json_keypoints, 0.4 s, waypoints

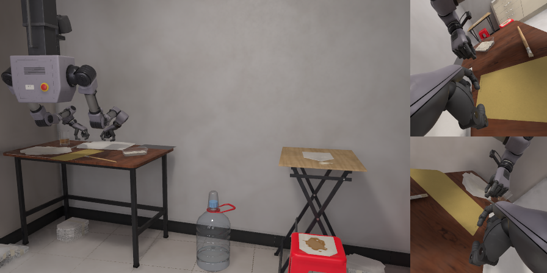R 551 -108 830, 0 9 -100, 13 99 9, 20, tips 15 22 108, 23 70 110, 5 43 74, -11 40 66, -27 38 60. L 559 97 832, 0 -8 -100, -15 99 -8, 19, tips 16 -23 108, 23 -71 109, 5 -43 74, -11 -40 66, -27 -38 60. Base. Camera -1777 -1165 1279, 98 14 -17, 14 -99 0
{"right": {"points": [551.5, -118.3, 949.3, 548.9, -127.4, 828.0, 554.0, -88.2, 831.5], "thumb": [15.4, 22.2, 108.5], "index": [23.0, 70.4, 109.5], "middle": [5.0, 43.3, 74.3], "ring": [-11.3, 39.9, 66.1], "little": [-27.1, 38.0, 59.5]}, "left": {"points": [559.0, 106.7, 951.3, 556.0, 116.0, 830.1, 561.8, 77.2, 833.4], "thumb": [15.5, -22.7, 108.4], "index": [23.1, -70.7, 109.2], "middle": [5.0, -43.5, 74.3], "ring": [-11.3, -40.0, 65.8], "little": [-27.0, -37.5, 59.7]}, "base": [0.0, 0.0, 0.000]}

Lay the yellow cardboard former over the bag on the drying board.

{"right": {"points": [552.4, -117.8, 949.6, 549.6, -127.1, 828.3, 554.7, -87.9, 831.7], "thumb": [15.5, 22.0, 108.5], "index": [22.9, 70.3, 110.1], "middle": [5.0, 43.3, 74.7], "ring": [-11.3, 39.9, 66.2], "little": [-26.9, 38.1, 59.6]}, "left": {"points": [559.4, 107.0, 951.8, 556.6, 116.1, 830.6, 562.3, 77.4, 833.9], "thumb": [15.6, -22.5, 108.5], "index": [22.9, -70.8, 109.2], "middle": [5.0, -43.5, 74.4], "ring": [-11.3, -40.0, 65.2], "little": [-27.2, -37.1, 59.5]}, "base": [-21.8, 108.6, -0.164]}
